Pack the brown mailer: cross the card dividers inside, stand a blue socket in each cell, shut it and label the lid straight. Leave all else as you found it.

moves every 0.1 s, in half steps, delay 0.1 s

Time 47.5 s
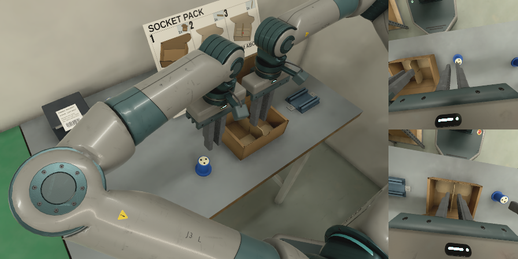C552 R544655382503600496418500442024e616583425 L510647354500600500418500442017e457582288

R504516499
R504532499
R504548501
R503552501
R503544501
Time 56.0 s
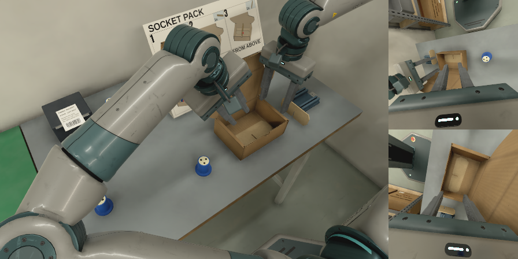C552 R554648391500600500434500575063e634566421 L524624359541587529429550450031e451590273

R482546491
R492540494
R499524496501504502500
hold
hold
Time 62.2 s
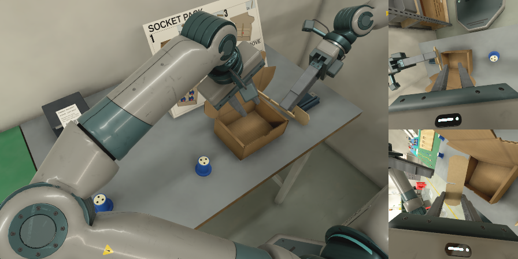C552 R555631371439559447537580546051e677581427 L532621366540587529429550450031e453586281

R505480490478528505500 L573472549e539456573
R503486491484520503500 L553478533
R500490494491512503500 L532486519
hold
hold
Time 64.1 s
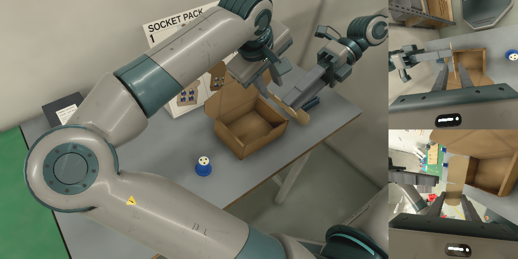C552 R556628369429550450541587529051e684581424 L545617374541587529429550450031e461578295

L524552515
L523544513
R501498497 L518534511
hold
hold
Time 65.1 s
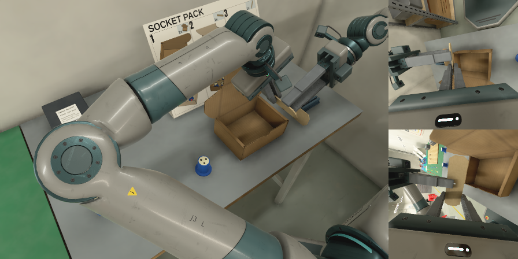C552 R556628369429550450541587529051e684581424 L550627377543585531430553451007e460582299

R499498498498502501515 L501498497501500497500
hold
hold
R501498497500500500500
R504496499
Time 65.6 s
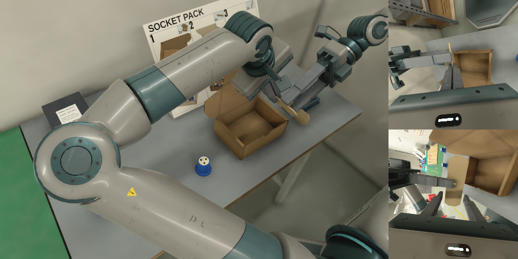C552 R556628369429550450541587528066e684580424 L550627377543585531431553451002e460582299

R518486509
R535474522503498501500
R554470537508488499500
R565474544518478498500 L501500497501502502500
R563486542526468496500 L500502500501508504500
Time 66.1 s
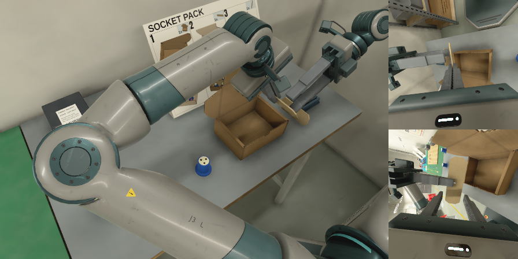C552 R560626372430551450541586530066e690583423 L550627377543585531431553451002e460583299

R553498537530462494464 L498506501501518508500
R540508531532460494500 L496512501502528512500e507508527
R534512527534458493500e472490509 L496516501503538516500e510510535
R531514523534458493500e466484507 L496520499504546518500e511512539
R531514523534458493500e464480506 L496522501504548520500
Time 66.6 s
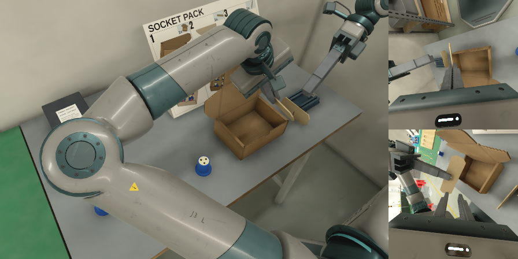C552 R570625380444562446534577554030e692587424 L549629378542587526423550461002e460583302

R531516523534458493500 L494522500503550520500
R530516526534458493500 L494522502503550520500
R530516528534458495500 L494522502503550520500
R530514528534458495500 L494522502503550520500
R530516528534460493500 L492522503503550520500
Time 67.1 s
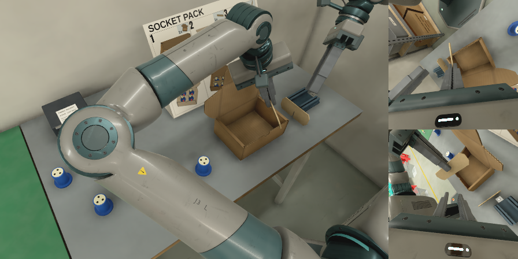C552 R576628385462576448518561577030e686584425 L548633379538592515408539490002e463586311

R528514528534460493500 L492520503504548520500
R528514528534460493500 L492522503504548520500
R529514530534458493500e470478499 L491522503504548520500
R529514530534458493500e472478499 L491520503503550520500
R527514531534458493500e474478498 L491520503503550522500
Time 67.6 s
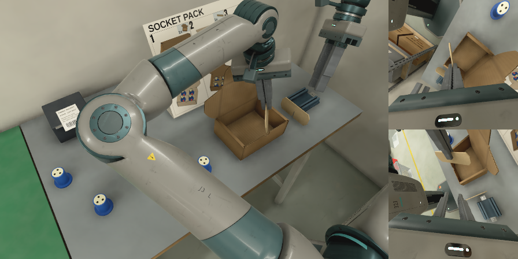C552 R581631390476587457499544590030e681581425 L547637379530595507406528519002e466588319

R527512531534460493500e476482497 L491520505503550522500
R527512531534460493500e478482497 L491522505505550522500
R528512533534460493500 L491522505504550520500
R528512533534458495500 L491520505504550520500e523500530
R526510534534458495500 L491520505503548520500
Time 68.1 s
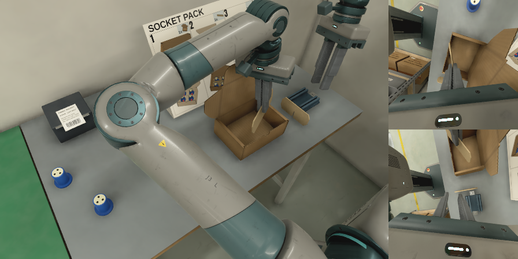C552 R587634397491596474472522593030e677577425 L545642381516599500416513553002e471589326

R523510532534460495500 L491518505503548520500
R523508530530464494500 L491516505504544518500
R519506525526468496500 L491514505503538516500
R515504518520476496500 L492510503504528511500
R510502511514484497500 L496508501503520508500
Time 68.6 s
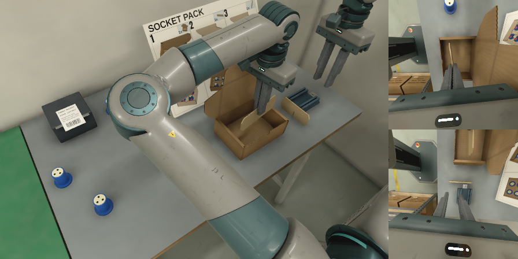C552 R591637404498600494449505586030e676575424 L543646382504600499436503577002e475589331

hold
R501498502504496499500
R499498498
L499498498
hold
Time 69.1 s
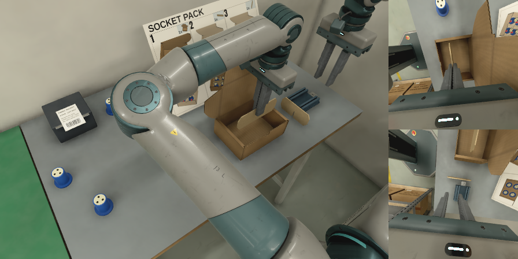C552 R593637406500600500443500582030e675575424 L543647383500600500443500582002e476590332

hold
R499502496500492500496 L496514501
R496504495500482500500 L494534506
R493508492500470500500e490506508 L491564509
R491512491500460500500e486508509 L491584509
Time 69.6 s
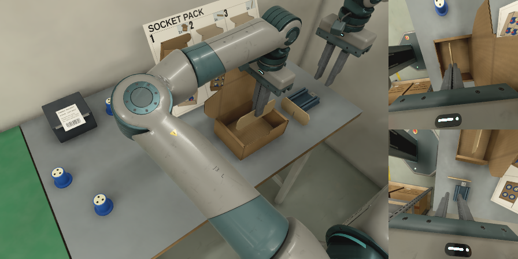C552 R592637406500600500439500579026e675575424 L542650384500600500443500582002e475591332

R489514491500452500500 L493584504
R488514489500450500500 L498574501
R488514489500448500500 L499552498
R490514489500450500500 L499536498500500500516
R493510492500464500500 L499520498
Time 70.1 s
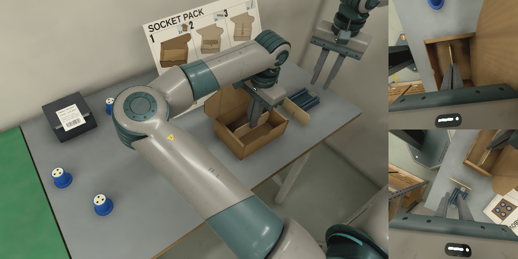C552 R591640404500600500419500559026e672577426 L541664385500600500443500582002e473600334

hold
hold
R499498496500494500500 L501494496
R496502495500484500500 L503474495
R493508492500468500500e489508506 L502448493e506466492
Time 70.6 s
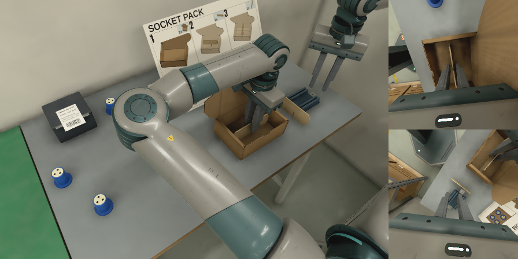C552 R590642404500600499410501545026e671579428 L541666385500600500443500582018e473601335

R491512491501456502500 L497422486503492501500
R491514491501450502500 L491408478504482501500
R490514489500448500500 L481422468506468500500
R488514489500448500500 L470450461508458497500
R488514489500448500500 L463476460508452497500
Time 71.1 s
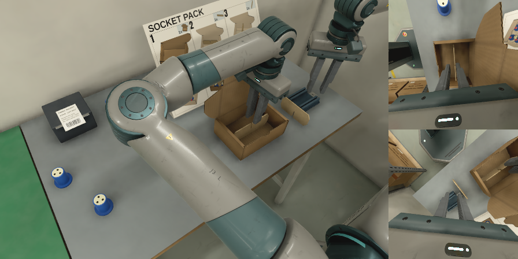C552 R588644403500600500402500520026e669581429 L541653382500600502437499577018e473593331

R488516489500448500500e480516511 L461490458509450497540
R489516491500448500500 L461496458510450499540
R491516491500448500500 L461498458510448499540
R488514489500448500500 L460498456508448499500
R488516489500448500500 L461498458508448497500
